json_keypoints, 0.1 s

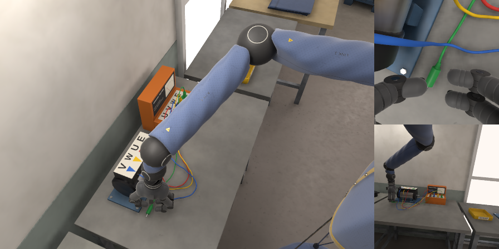R 658 408 38, 10 9 -99, -71 -69 -13, 23, tips 0 -24 159, 15 22 160, -15 22 160. Camera 196 654 1099, 47 -44 -76, -70 -71 -2
{"arm": {"points": [646.6, 397.2, 156.7, 673.4, 423.1, 40.6, 642.9, 393.5, 34.9], "thumb": [0.0, -23.5, 158.9], "index": [15.2, 21.9, 160.1], "middle": [-15.2, 21.8, 159.9]}}

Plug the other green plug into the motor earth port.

{"arm": {"points": [653.5, 395.0, 136.9, 680.4, 421.0, 20.8, 649.9, 391.5, 15.1], "thumb": [0.0, -23.9, 158.9], "index": [15.2, 21.8, 160.2], "middle": [-15.2, 22.5, 159.9]}}
